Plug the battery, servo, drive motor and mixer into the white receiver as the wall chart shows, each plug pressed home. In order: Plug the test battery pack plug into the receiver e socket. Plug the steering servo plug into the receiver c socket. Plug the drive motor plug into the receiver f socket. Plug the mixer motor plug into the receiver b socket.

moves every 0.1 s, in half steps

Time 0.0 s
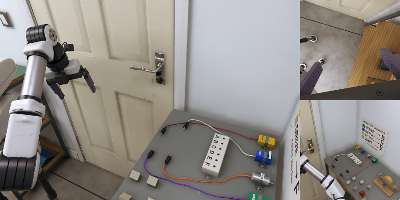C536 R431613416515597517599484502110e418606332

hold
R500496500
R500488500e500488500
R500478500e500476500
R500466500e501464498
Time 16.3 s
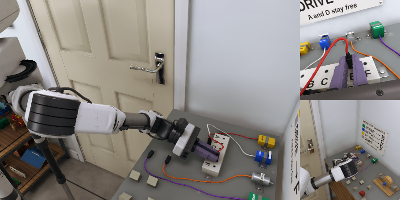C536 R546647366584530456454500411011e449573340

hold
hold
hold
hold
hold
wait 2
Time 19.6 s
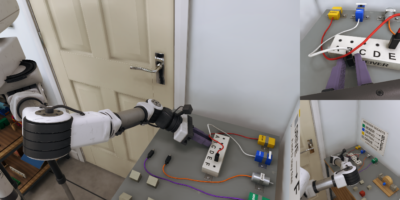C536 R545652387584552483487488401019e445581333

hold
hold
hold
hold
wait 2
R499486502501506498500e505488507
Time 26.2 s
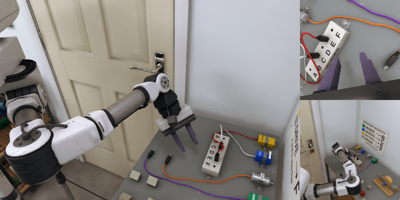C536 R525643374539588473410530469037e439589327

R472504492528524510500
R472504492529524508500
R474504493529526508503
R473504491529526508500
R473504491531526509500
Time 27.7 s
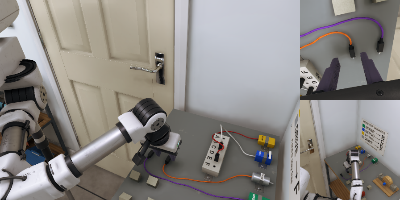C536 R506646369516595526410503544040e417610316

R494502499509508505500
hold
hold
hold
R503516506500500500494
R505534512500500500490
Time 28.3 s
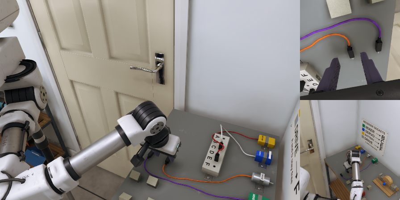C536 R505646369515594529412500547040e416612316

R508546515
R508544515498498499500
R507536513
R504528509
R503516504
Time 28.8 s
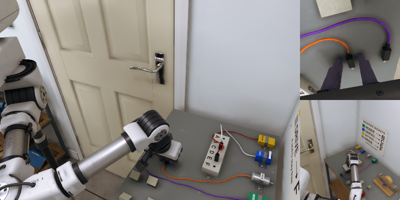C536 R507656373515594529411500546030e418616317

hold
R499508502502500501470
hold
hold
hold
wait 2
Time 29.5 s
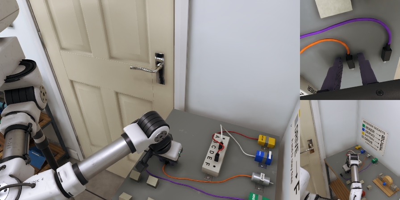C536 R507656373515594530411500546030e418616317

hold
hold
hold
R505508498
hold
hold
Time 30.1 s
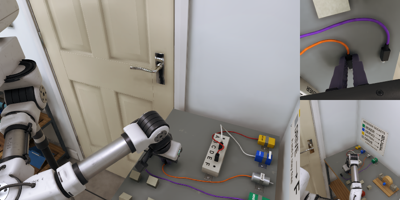C536 R506656373515594530411499546011e418616317

hold
R504490497493496496500
R505474496485490494500
R506464497477484492500
R509468496475482492500
R514476494471478492500
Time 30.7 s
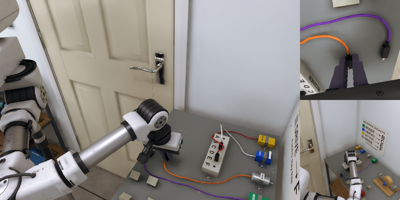C536 R508651372517597519408509537011e420609317

R518484491469478491500
R518486491467478490500
R518486491469478491500
R518486491469476491500
R520486492469476491500
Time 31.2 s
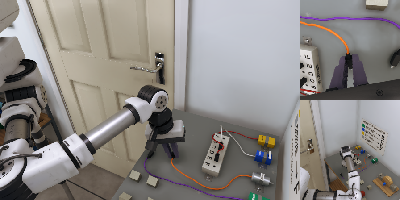C536 R512648370523597498404523516011e426599319

R520486492467476490500
R520486492467478490500e516476508
R520488492469478491500e517476511
R522488493469478491500
R520490492469476491500
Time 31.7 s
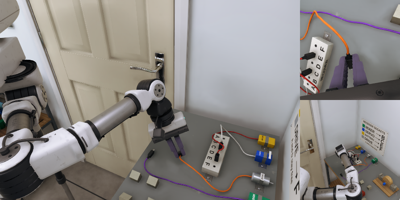C536 R517644368533592478406532489011e430592322

R521490495469476491500
R522490493469476491500
R521492495469478491500
R522492493467478490500
R521494495467478490500
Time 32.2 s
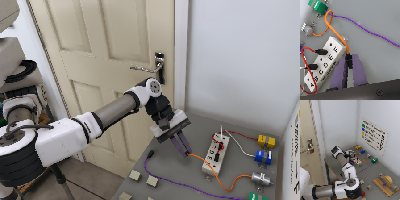C536 R523642366549578461415532459011e432586324

R521494495469476491500
R521496495469476491500
R522496496469476491500
R522496498469478491500
R522496498469478491500
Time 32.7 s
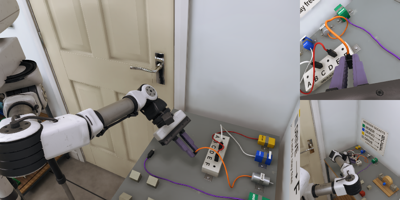C536 R528641365564562453428524434011e434582326

R522496498469476491500
R522496498469476491500
R522498496470478489500e505486507
R522502496470478489500
R523504494471478492500
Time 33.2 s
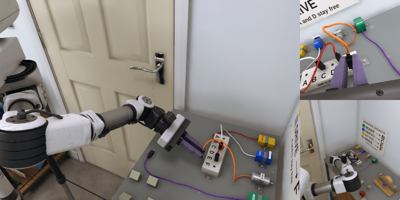C536 R534640364578542453445510417011e435579328

R519506494476482494500
R514504494482488495500
R508504497490494497500
hold
R500500500
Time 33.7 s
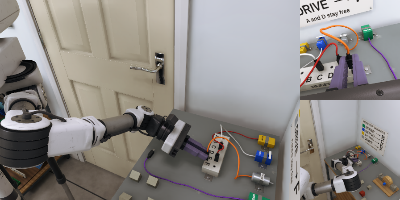C536 R537641363584533456454500411011e436579328

hold
hold
R519502490
R537504481
R534510482e512508504
R519516490e512500506
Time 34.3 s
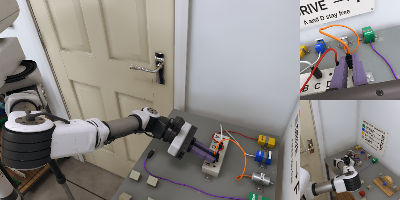C536 R542642361583534456453500412011e438581328

R506518497e514488512
R504518502e516476517
R501520503e522466527
R502524501e525464531
R502528501e527466534
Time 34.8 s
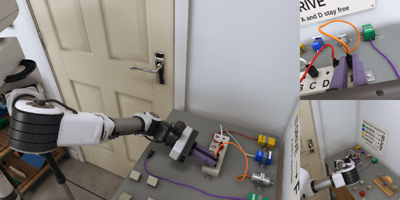C536 R543646360584532456453499412011e442574334

R502532501e525472531
R503530499e517484520
Re507496508
hold
hold
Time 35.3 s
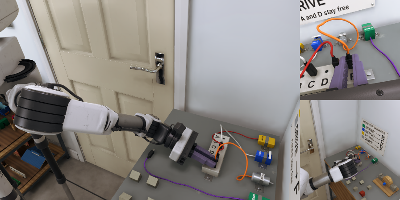C536 R543647360584531455453499412011e445570338

hold
R502510501503500504500e493512487
R500498500e482516477
R500496500502500501500
hold
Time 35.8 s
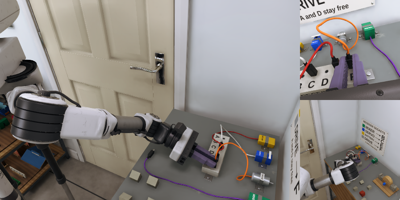C536 R543647360584533456453500412011e443572336

hold
R500496500500500500510
R500496500500500500504
hold
hold
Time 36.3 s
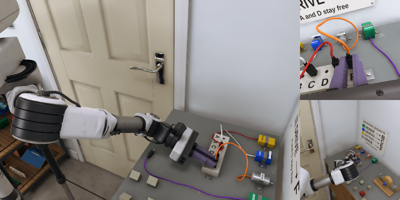C536 R543647360583533456453500412011e443572335

hold
R498500499
hold
hold
hold
R479492510e488506489
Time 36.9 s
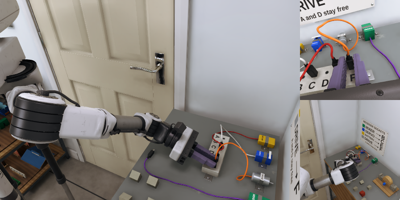C536 R543646360584532456453500412015e443572335

R460486520502500501503e475512478
R448484522510508503500e469526468
R450486519518514505506e471530469
R456492511526520507500
R466496505530522507503
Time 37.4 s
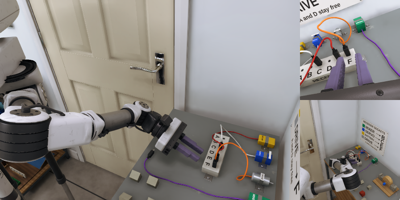C536 R532643364579540453446508416021e436576329

R471500503532524508500
R470502505532524508504
R470502505531524509500
R469500504531524509503
R470500505531524509500
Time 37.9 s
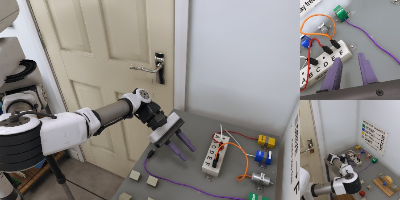C536 R523643366563560452427525436031e433579326

R470500505532524508500e487508491
R472502506532524508500
R470502505530524507505
R469502507529524508500
R471502508531524509500
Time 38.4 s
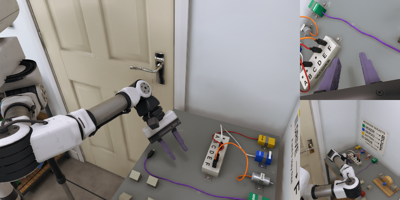C536 R516643367550575457415533458036e430583324

R471502508532524508500
R471502508532524508503
R471504508532522508500
R471504508531522509500
R470504509531524509500
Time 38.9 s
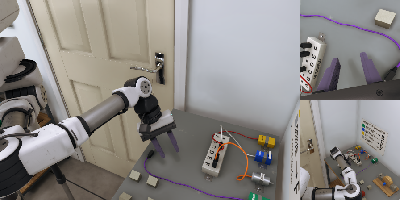C536 R508643369535589473406534489039e426589320

R470504509531524509500
R472506510532524508500
R472506510530524507500
R472506510530524507500
R472504510531522509500
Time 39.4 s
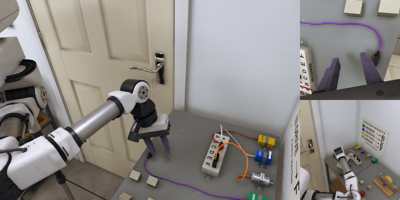C536 R502644372526596489405528515039e420596317

R473504509531522509500
R472504510532524508500
R472506510532524508500
R472506510532524508500
R474504511529522508500
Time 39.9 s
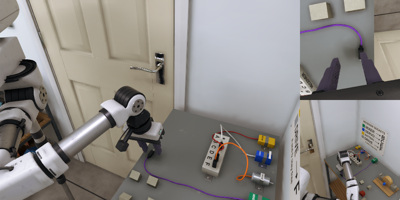C536 R495646374519597512409513540039e412605315

R475502509528522508500
R480502508524516506500
R486502506518512505500
R492502503510506503500
hold
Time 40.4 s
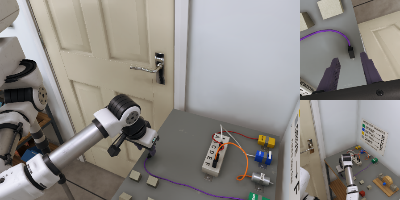C536 R490646376517595527415500553039e406611314

R500500500
hold
hold
R503516506500500500495
R507534513500502500491
R509544518
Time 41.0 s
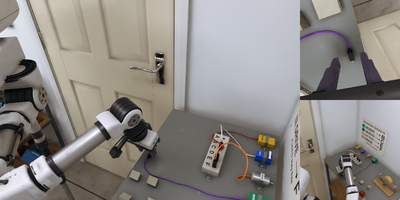C536 R491650378517595527416500554039e407612314

R508542515
R505536512
R505528507
R504516505
hold
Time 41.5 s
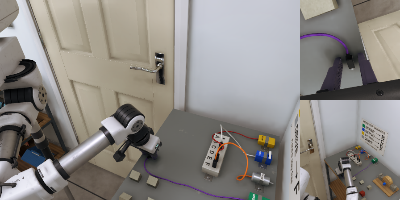C536 R492656380517595527416500554030e408616315

R502508501500500500470
hold
hold
hold
hold
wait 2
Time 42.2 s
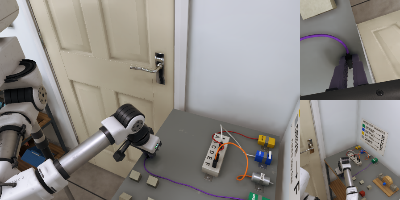C536 R492656380516595527416499554011e408616315

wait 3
R505492498492496498500
R506476497487490495500
R512464499479484493500
R516466499476482494500
R526474502471480494500
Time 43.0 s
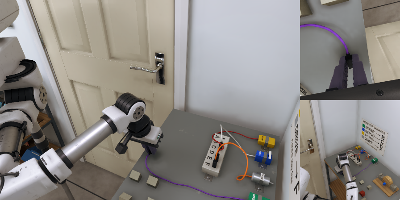C536 R494651380518597517411509545011e413608315

R533484501471478492500
R538486501469476491500
R538486501471478492500
R538486504470478493500
R538486504471478492500
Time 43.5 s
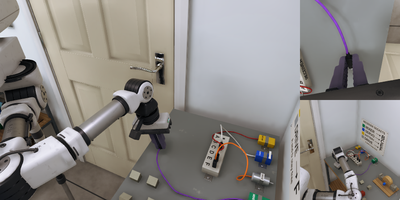C536 R503647380523597495406524523011e426597319

R537486503469476491500
R537486503469478491500
R537488503470478493500
R538488504470478493500
R538488504471476492500
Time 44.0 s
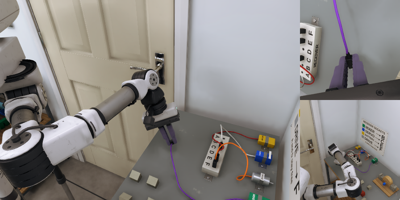C536 R513644381533591476406533496011e436588326

R540488505469476491500
R540490505471478492500
R540490505471478492500
R538492504471478492500
R539492507468476492500
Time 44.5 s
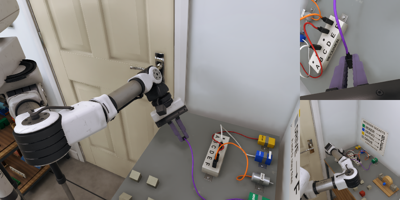C536 R523641382546580461412535468011e444581332

R539494507468476492500
R541494508471478492500
R539494507471478492500
R541494508471478492500
R539496507471476492500
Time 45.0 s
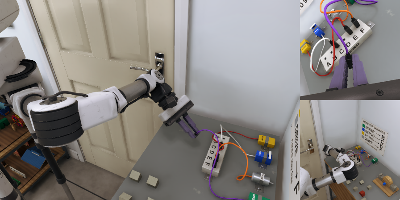C536 R533640384560565452423529443011e450577339

R541498508471476492500
R540496510468478492500
R540496510468478492500
R540496510471478492500
R539498507471476492500
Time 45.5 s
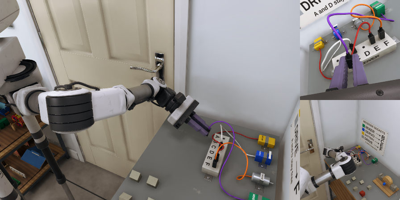C536 R542639386572549451437517424011e455575345

R534500504471478492500
R530504500472478492500
R524506497479484493500
R516506495484488496500
hold
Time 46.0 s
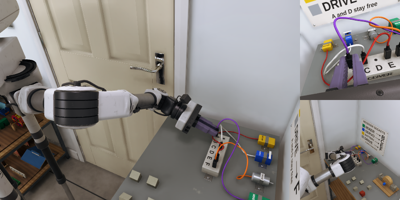C536 R550640386583532455453501412011e458575348

hold
R500500500500500500500
R500500500
hold
R507504495
R523508485e502502501
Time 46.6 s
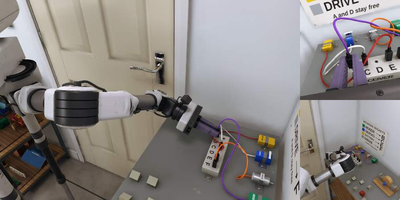C536 R551641385584532456453500411011e458575348

R528514481
R521518486
R507520495500498500500
R503520499
R500520500
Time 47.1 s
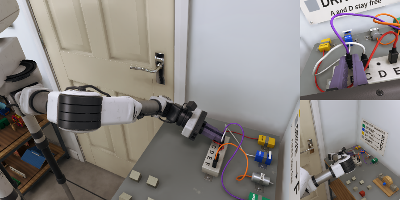C536 R555645383584532457454500411011e459578348

R500520500
R500524500
R501530498
R501532498
hold
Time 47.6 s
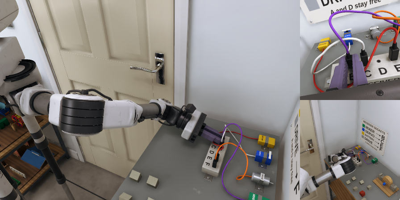C536 R555647383585529456454500411011e460581348

R501526498
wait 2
R500510500503500504500
R500500500e498488504
R500498500
R500496500
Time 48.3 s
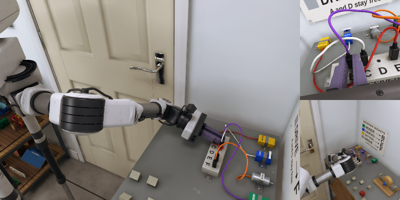C536 R555647383585531456454500411011e460580348

R500496500500500500500
hold
hold
R500496500499500497510
R500496500499500497504
hold
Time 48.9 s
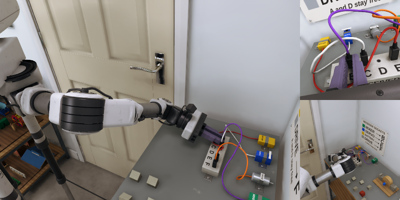C536 R555647383585530456454500411012e460580348

hold
hold
hold
R490498506
R472490515
